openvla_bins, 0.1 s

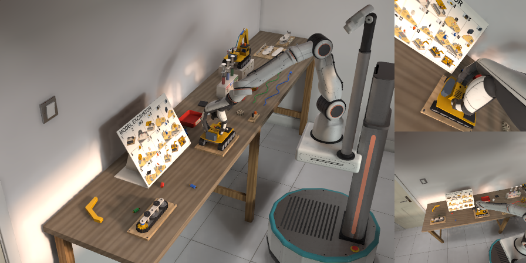R 86 -8 2566, 0 85 53, -88 -25 40, 49, tips 21 31 176, 34 101 178, 9 102 178, -14 61 79, -31 60 72. Base. Camera 1447, 0 -85 -53

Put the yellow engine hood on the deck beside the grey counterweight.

128 129 128 128 128 128 64 128 128 128 128 128 128 128 128 128 128 128 128 128 128 128 128 128 128
